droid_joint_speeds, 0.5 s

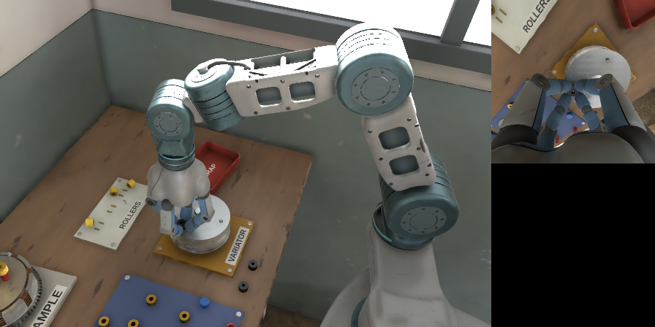R joints 67 -93 22 95 0 63 -167, 485 26 87, 0 0 -100, -97 -23 0, 16, tips 0 -18 156, 18 0 157, 0 17 157, -18 0 157. Torso joints 486. Camera 130 449 764, 34 -64 -69, -86 -52 5

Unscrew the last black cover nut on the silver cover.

[-0.06, 0.06, -0.05, 0.04, 0.01, 0.00, 1.54, 0.88, 0.000, -0.002, 0.000, 0.002, 0.000, 0.000, 0.000, 0.004, 0.000, 0.000, 0.000, 0.000, -0.001]
